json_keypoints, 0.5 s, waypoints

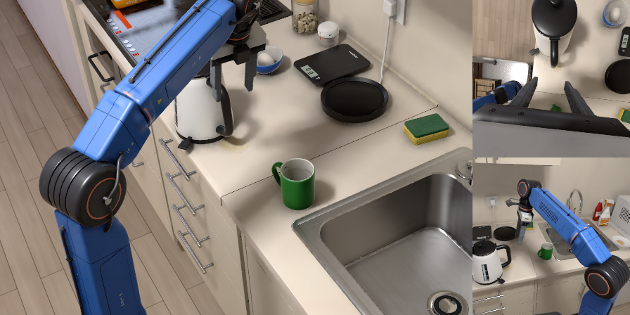R 703 176 223, -2 21 -98, 100 -2 -2, 70. Camera 164 -1064 1189, 30 69 -66, 89 -46 -8
{"arm": {"points": [704.7, 150.1, 340.2, 657.5, 176.5, 224.0, 747.9, 174.6, 222.0]}}

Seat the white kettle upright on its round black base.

{"arm": {"points": [711.7, 182.7, 337.6, 662.1, 205.0, 221.5, 751.6, 217.4, 220.8]}}
